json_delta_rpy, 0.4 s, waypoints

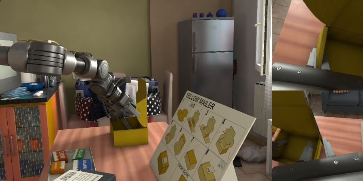R 682 -130 148, 63 32 -70, 46 -89 1, 31. L 664 105 21, 51 4 -86, 8 -100 0, 9. Base. Camera 600 -1280 420, 8 99 -15, 100 -9 -4

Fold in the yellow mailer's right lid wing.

{"right": {"position": {"x": 8.9, "y": 53.8, "z": -19.2}, "rotation": {"roll": 0.5, "pitch": 0.5, "yaw": -16.9}, "grip": 0.27}, "left": {"position": {"x": 4.3, "y": 0.9, "z": -13.5}, "rotation": {"roll": 0.1, "pitch": -1.9, "yaw": -0.8}, "grip": 0.04}, "base": {"forward": -0.1, "left": 0.0, "turn_left": 0.1}}
